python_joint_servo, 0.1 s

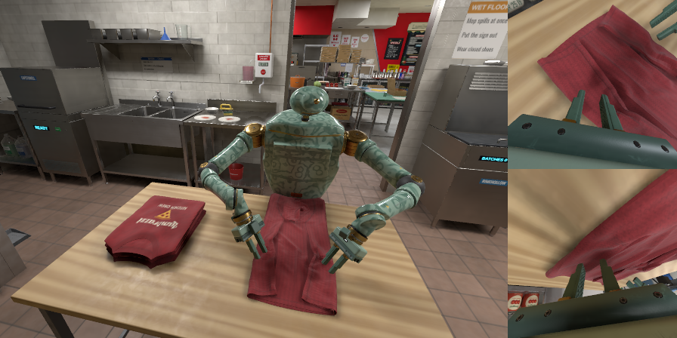R joints 74 37 -64 88 -122 73 144, 618 -112 851, 28 52 -81, -87 50 2, 28. L joints 84 39 -79 88 102 -64 3, 622 122 849, 29 -50 -82, -85 -52 1, 28. Torso joints 234. Base. Camera 1213 -24 1467, -88 -17 -43, -20 98 2
right.servo_j([1.298, 0.637, -1.122, 1.544, -2.134, 1.276, 2.505])
right.gripper.move(0.028)
left.servo_j([1.463, 0.688, -1.373, 1.532, 1.777, -1.112, 0.054])
left.gripper.move(0.028)
torso.move(0.234)
base.move(0.000, 0.000, 0.000)

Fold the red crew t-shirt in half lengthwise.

right.servo_j([1.341, 0.510, -1.103, 1.276, -2.065, 1.266, 2.377])
right.gripper.move(0.037)
left.servo_j([1.468, 0.554, -1.330, 1.262, 1.876, -1.140, -0.091])
left.gripper.move(0.037)
